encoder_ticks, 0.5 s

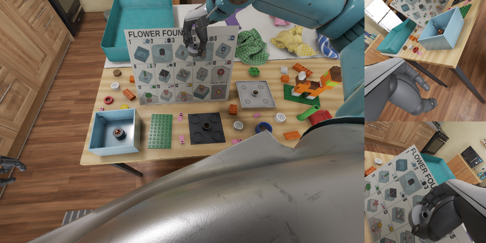R joints 81 60 -66 121 61 -78 50, 491 -239 265, 0 0 -100, 99 16 0, 39, tips 13 19 124, 24 73 125, 5 73 125. L joints 48 91 -69 104 120 -37 -60, 381 419 103, 0 0 -100, -64 77 0, 10, tips 15 -29 124, 15 -64 126, 7 -43 74. Torso joints 336. Base. Camera 116 -26 571, 42 -19 -89, -41 -91 0
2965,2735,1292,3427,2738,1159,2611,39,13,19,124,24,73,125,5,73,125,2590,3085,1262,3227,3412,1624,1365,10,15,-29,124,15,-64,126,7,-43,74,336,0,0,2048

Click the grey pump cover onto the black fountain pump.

2924,2524,1203,3452,2564,1071,2815,24,17,58,110,22,53,119,5,53,118,2588,3083,1260,3225,3414,1625,1362,10,15,-29,124,16,-65,126,7,-43,74,337,0,0,2048
